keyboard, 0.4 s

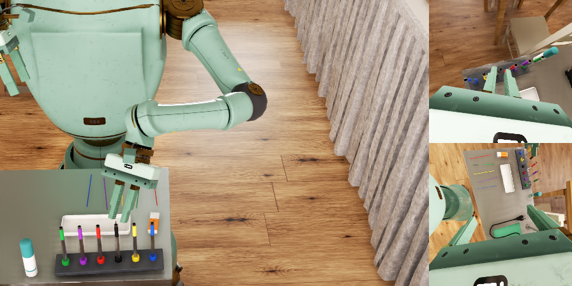R -403 792 1222, 35 90 -26, 7 -30 -95, 110. L -161 963 986, -24 78 -58, -93 -1 37, 17. Camera 1098, 3 61 79, 100 -4 0

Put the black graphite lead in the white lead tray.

L> a1 f3 s3 x3
